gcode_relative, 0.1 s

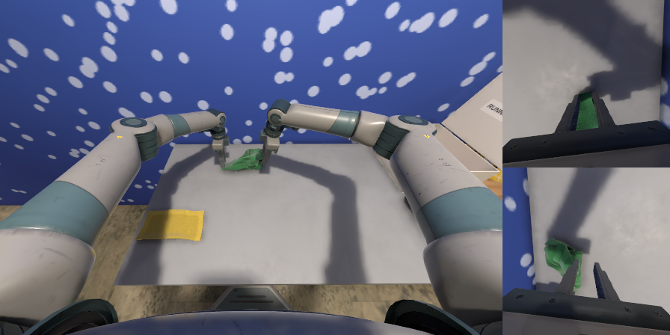R 683 -59 132, 14 14 -98, -99 0 -14, 36. L 749 153 28, -8 0 -100, 100 1 -8, 32. Base. Head 0 49. Camera 136 0 690, 66 0 -75, 0 -100 0

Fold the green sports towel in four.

T2 G91 G1 X0.2 Y-0.1 Z-3.4 A0.0 B0.0 C0.0 S31.6
